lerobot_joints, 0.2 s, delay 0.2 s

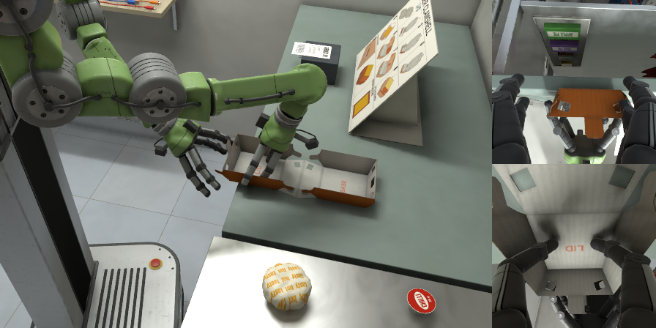R joints -16 3 62 22 145 129 -101, 461 -37 873, -32 10 -94, -32 -95 0, 42, tips 19 -28 147, 18 30 147, -18 79 144, -18 -76 145. L joints -60 -49 47 87 -25 -61 -14, 364 -37 865, 73 -23 -64, 30 96 0, 126, tips 18 74 146, 18 -74 146, -18 -74 146, -18 75 146. Torso joints 781. Base. Camera 342 -836 1616, 8 73 -68, 100 -8 3
{"right_j1.pos": -16.2, "right_j2.pos": 3.3, "right_j3.pos": 61.7, "right_j4.pos": 22.1, "right_j5.pos": 144.5, "right_j6.pos": 129.4, "right_j7.pos": -101.1, "right_grip.pos": 33, "right_thumb_x.pos": 19.3, "right_thumb_y.pos": -27.9, "right_thumb_z.pos": 146.5, "right_index_x.pos": 18.4, "right_index_y.pos": 30.0, "right_index_z.pos": 146.7, "right_middle_x.pos": -18.4, "right_middle_y.pos": 79.2, "right_middle_z.pos": 144.5, "right_ring_x.pos": -18.4, "right_ring_y.pos": -76.2, "right_ring_z.pos": 145.3, "left_j1.pos": -60.4, "left_j2.pos": -49.2, "left_j3.pos": 47.5, "left_j4.pos": 86.8, "left_j5.pos": -24.9, "left_j6.pos": -61.1, "left_j7.pos": -14.1, "left_grip.pos": 100, "left_thumb_x.pos": 18.4, "left_thumb_y.pos": 73.5, "left_thumb_z.pos": 146.0, "left_index_x.pos": 18.4, "left_index_y.pos": -74.4, "left_index_z.pos": 146.2, "left_middle_x.pos": -18.4, "left_middle_y.pos": -73.7, "left_middle_z.pos": 146.4, "left_ring_x.pos": -18.4, "left_ring_y.pos": 75.4, "left_ring_z.pos": 145.8, "t1.pos": 781.3, "forward.pos": 0.0, "left.pos": 0.0, "turn_left.pos": 0.0}

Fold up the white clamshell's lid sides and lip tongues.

{"right_j1.pos": -16.0, "right_j2.pos": 3.3, "right_j3.pos": 60.7, "right_j4.pos": 22.2, "right_j5.pos": 145.3, "right_j6.pos": 128.6, "right_j7.pos": -101.1, "right_grip.pos": 34, "right_thumb_x.pos": 19.3, "right_thumb_y.pos": -29.1, "right_thumb_z.pos": 146.9, "right_index_x.pos": 18.4, "right_index_y.pos": 29.9, "right_index_z.pos": 147.6, "right_middle_x.pos": -18.4, "right_middle_y.pos": 68.7, "right_middle_z.pos": 149.0, "right_ring_x.pos": -18.4, "right_ring_y.pos": -66.6, "right_ring_z.pos": 148.9, "left_j1.pos": -61.2, "left_j2.pos": -50.6, "left_j3.pos": 47.3, "left_j4.pos": 88.0, "left_j5.pos": -25.3, "left_j6.pos": -61.0, "left_j7.pos": -13.4, "left_grip.pos": 100, "left_thumb_x.pos": 18.4, "left_thumb_y.pos": 73.6, "left_thumb_z.pos": 146.0, "left_index_x.pos": 18.4, "left_index_y.pos": -74.3, "left_index_z.pos": 146.2, "left_middle_x.pos": -18.4, "left_middle_y.pos": -73.5, "left_middle_z.pos": 146.3, "left_ring_x.pos": -18.4, "left_ring_y.pos": 72.4, "left_ring_z.pos": 146.9, "t1.pos": 780.8, "forward.pos": 0.1, "left.pos": 0.0, "turn_left.pos": 0.0}
